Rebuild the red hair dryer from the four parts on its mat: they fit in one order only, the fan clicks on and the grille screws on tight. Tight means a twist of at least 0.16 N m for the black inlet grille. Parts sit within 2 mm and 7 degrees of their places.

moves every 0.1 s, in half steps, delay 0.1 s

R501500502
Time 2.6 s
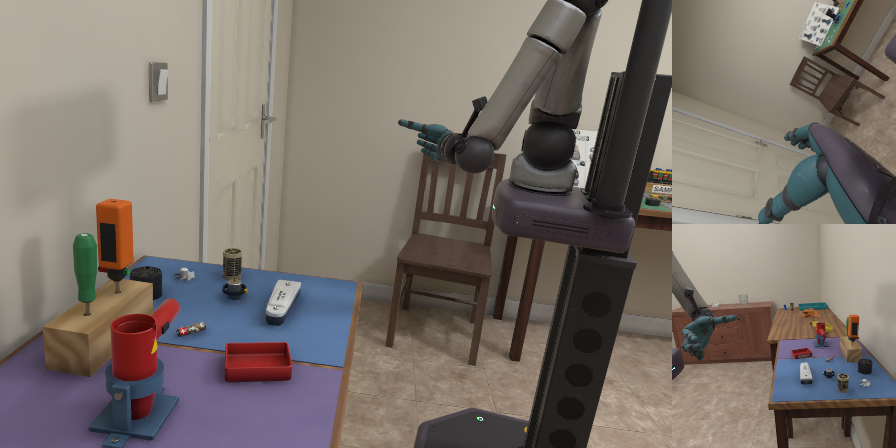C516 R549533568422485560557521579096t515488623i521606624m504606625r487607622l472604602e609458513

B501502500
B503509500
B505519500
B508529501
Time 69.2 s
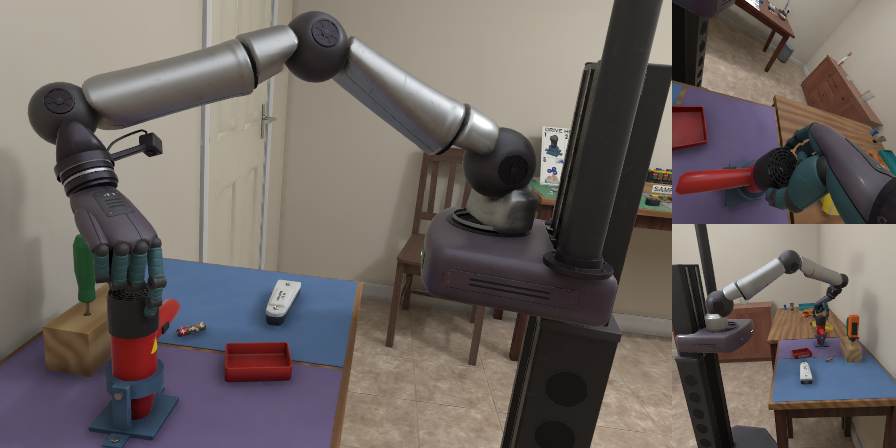C516 R444574398499600501574501433036t515511625i516580625m506545562r490543556l478542551e493493456

R500500503499648498500t501517498
R501500504498648501500
R501500504498650501500
R502500506500646503500e589416446
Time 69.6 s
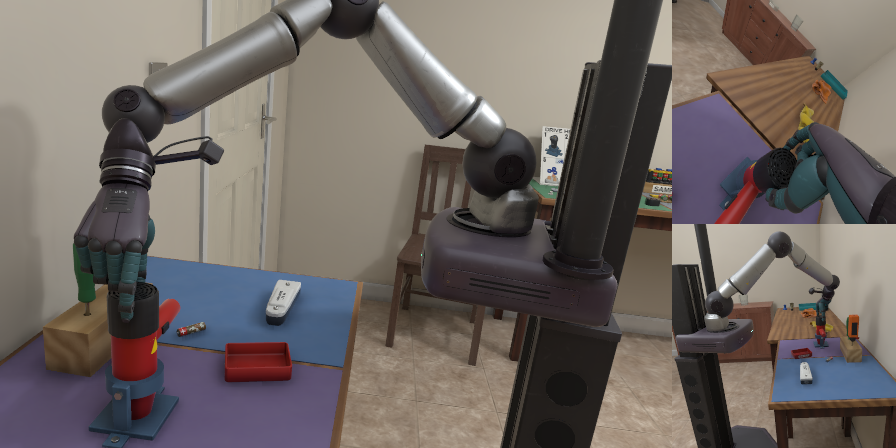C516 R444574398501600501504501400037t515511625i516580625m506545562r490543556l478542551e504477463

R502502506501634502500
R502502506501620502500
R502502506501610502500
R501500504500600503500e584486352
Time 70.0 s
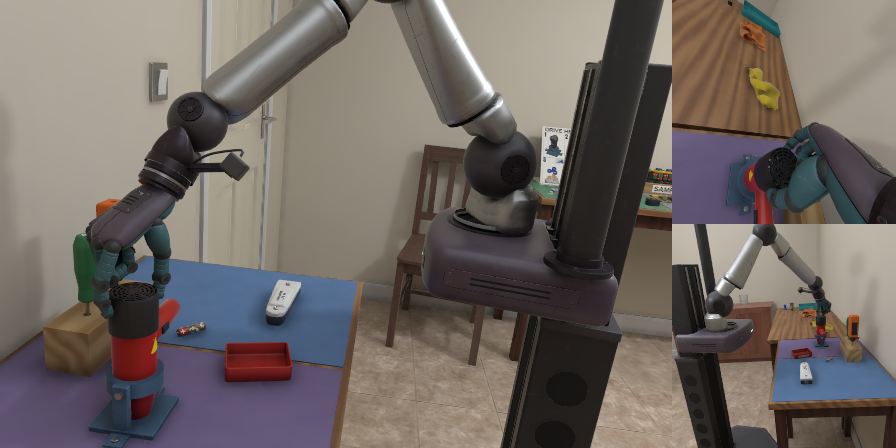C516 R444575399502600501434502425036t514512624i516581625m506545562r490543556l478542551e518465453

R502500503500592503500
R502500503501586502500e590526336
R502500503501590502500e596552324
R502500503503596500500
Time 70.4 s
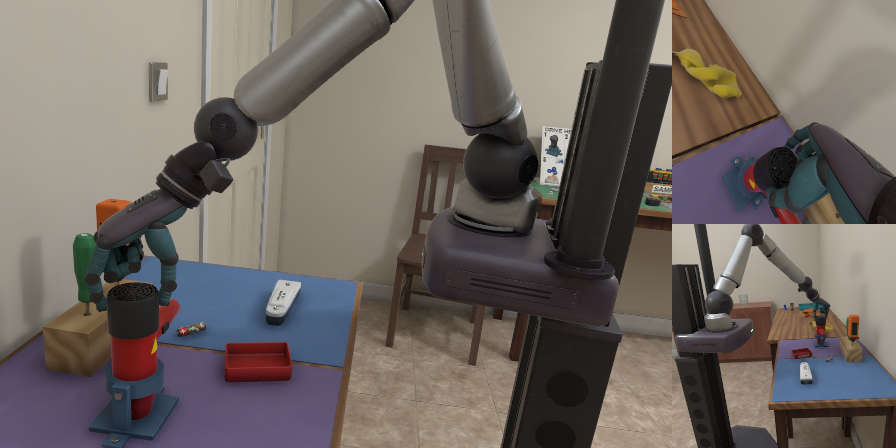C516 R444575399502600499405501469036t516512624i516581625m506545562r489543556l478542551e531464430

R502500503504604502500e598610317
R503498500506618501500
R503498500506632501500
R503498500506642501500
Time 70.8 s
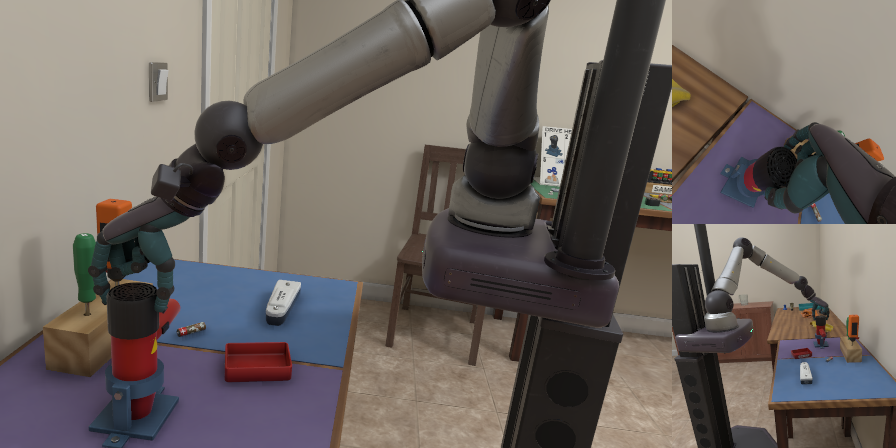C516 R444575399502600498403502523036t517511624i516581625m506545562r489543556l478542551e546477403

R504498499504646502500
R504500499506648501500
R504500499504648499500
R506500501503636498500t501518498
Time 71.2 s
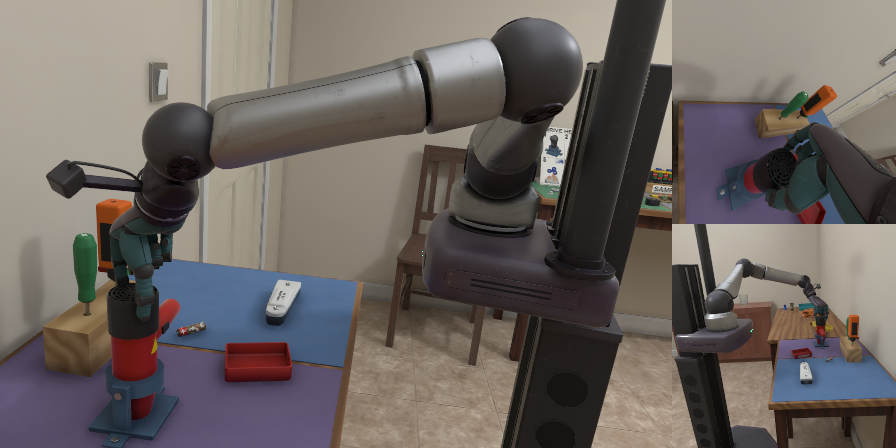C516 R444575399499600498448502585037t515510624i516580625m506545562r489543556l478542551e547501388

R506500501503620498500t501514499i500488499
R506500501502586496500t501505500i500495500
R506500501502548496500t501499500i500501500
R506500501500482497500t501497500i501503500e516504491
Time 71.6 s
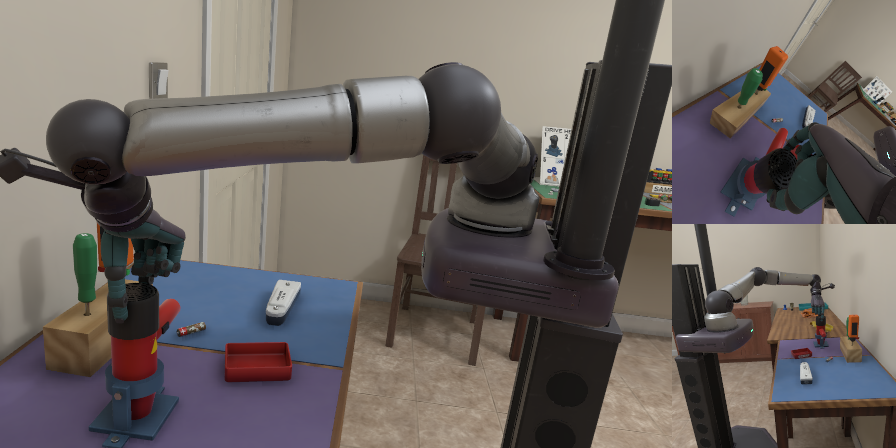C516 R444575399498600499514501599037t513510624i515580625m506545562r489543556l478542551e530511391

R504500499502422499500t502496500i501505500
R503498498500380500500t502495500i500508500m500499505r500498503l500500502
R503494498502360499500t501497500i499506500m500498507r500498506l501498505
R503496500503352500500t500499500m500499508r501498506l501497505
